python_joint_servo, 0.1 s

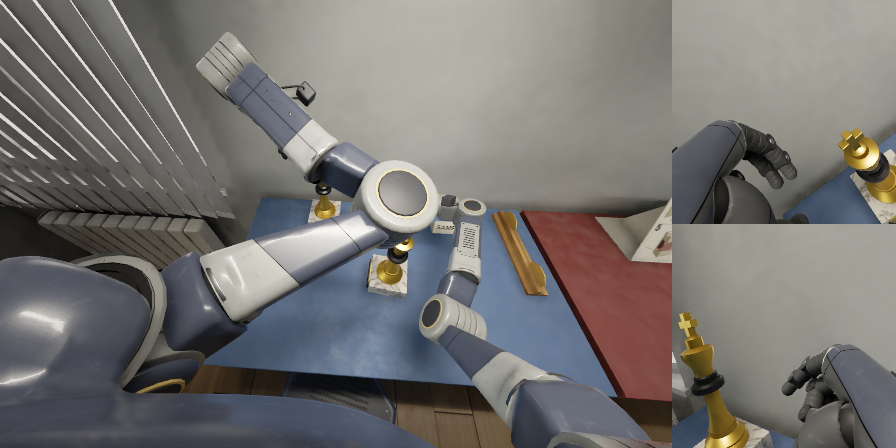R joints -10 41 26 49 64 -77 -38, 611 5 959, -17 85 -50, 84 39 38, 39, tips 15 9 124, 15 84 125, 7 43 74, -10 40 66, -21 39 60. L joints -40 94 71 99 -68 -84 -50, 539 266 1137, 0 0 -100, -99 -14 0, 30, tips 16 -24 125, 24 -69 125, 6 -70 125, -10 -41 65, -22 -39 59. Torso joints 622. Base. Head 16 54. Camera 105 20 1474, 57 16 -81, 27 -96 0
right.servo_j([-0.177, 0.722, 0.446, 0.848, 1.120, -1.338, -0.669])
right.gripper.move(0.039)
right.move_thumb(0.015, 0.009, 0.124)
right.move_index(0.015, 0.084, 0.125)
right.move_middle(0.007, 0.043, 0.074)
right.move_ring(-0.010, 0.040, 0.066)
right.move_little(-0.021, 0.039, 0.060)
left.servo_j([-0.691, 1.640, 1.248, 1.730, -1.182, -1.465, -0.877])
left.gripper.move(0.030)
left.move_thumb(0.016, -0.024, 0.125)
left.move_index(0.024, -0.069, 0.125)
left.move_middle(0.006, -0.070, 0.125)
left.move_ring(-0.010, -0.041, 0.065)
left.move_little(-0.022, -0.039, 0.059)
torso.move(0.622)
base.move(0.000, 0.000, 0.000)
head.move(0.271, 0.934)

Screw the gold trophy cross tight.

right.move_little(-0.021, 0.039, 0.059)
left.servo_j([-0.679, 1.665, 1.248, 1.751, -1.203, -1.480, -0.916])
left.gripper.move(0.031)
left.move_little(-0.021, -0.039, 0.059)
